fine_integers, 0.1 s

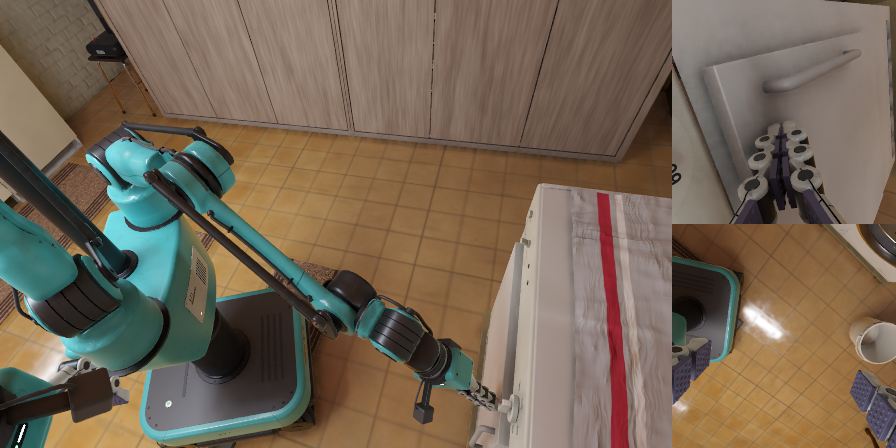R 247 -478 1104, 0 0 -100, 0 -100 0, 116. L 701 -393 712, 57 -28 -77, -69 35 -63, 0. Camera 520 -564 1500, -4 64 -77, 98 -13 -15
24697,-47830,110422,31384,-4,-15,11600,70136,-39307,71223,-13962,22715,-8097,0

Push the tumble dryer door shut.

24786,-47889,110374,31400,-3,-13,11600,70837,-39524,71173,-13918,22633,-8232,23
